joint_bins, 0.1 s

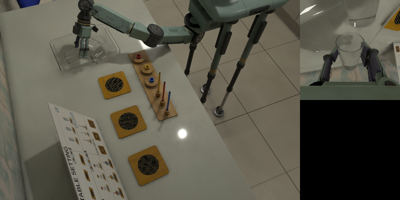R joints -23 117 80 53 107 104 140, 914 17 1136, 40 38 -83, -32 91 26, 60. Torso joints 599. Base. Camera 946 1048 2236, -21 -48 -85, -93 37 2

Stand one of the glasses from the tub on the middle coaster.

126 129 127 129 129 129 115 107 128 128 128 128
